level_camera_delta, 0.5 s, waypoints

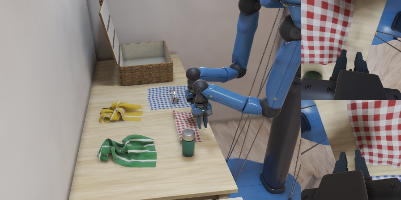R 201 867 1309, 8 100 1, -99 8 -9, 20. L 215 867 1160, 8 100 0, 99 -8 8, 20. Base. Camera 926, -3 52 86, 100 6 0

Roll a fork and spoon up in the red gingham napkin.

R438493492500500509555 L437493498500499509552 B500500500
